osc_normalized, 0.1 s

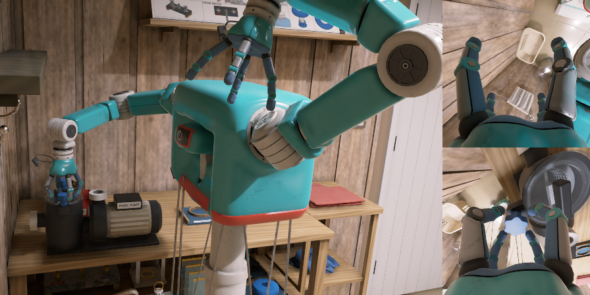R 408 -366 208, -1 0 -100, -96 -29 1, 54, tips 0 -33 123, 33 0 123, 0 33 123, -34 0 123. L 176 329 633, 40 14 -91, -43 -84 -32, 126, tips 0 73 123, 73 0 123, 0 -73 123, -73 0 123. Base. Camera 485 1003 709, -39 -89 -23, -92 39 6

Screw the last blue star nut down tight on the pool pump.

[0.000, 0.000, 0.000, 0.000, 0.000, 0.000, 0.50, 0.000, 0.024, 0.000, -0.027, 0.000, 0.000, 0.000, -0.027, 0.000, 0.026, 0.000, 0.000, 0.000, 0.000, 0.000, 0.000, 0.000, 0.000, -1.00, 0.000, 0.000, 0.000, 0.000, 0.000, 0.000, 0.000, 0.000, 0.000, 0.000, 0.000, 0.000, 0.000, 0.000, 0.000]
